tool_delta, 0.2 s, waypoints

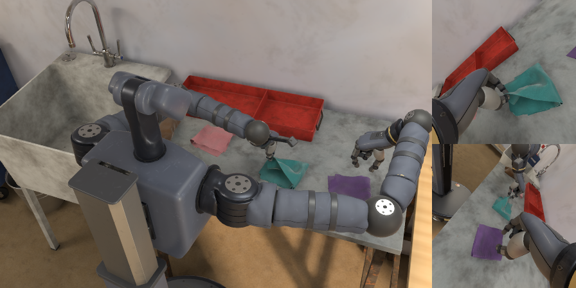R 386 989 933, 0 100 0, -88 0 47, 15, tips 15 26 124, 15 68 126, 7 44 75, -10 40 66, -22 39 60. L 119 1069 1068, 0 100 0, -35 0 -94, 0, tips 15 -41 123, 17 -54 125, 7 -45 63, -10 -43 56, -22 -42 51. Base. Camera 1141, -4 68 73, 100 6 0

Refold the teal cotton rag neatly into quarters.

R500500500500500500499t500500500i500499499m500500500r500500500l500500499 L510498449t503484494i503517493m500500500r500500500l501501500 B499500500
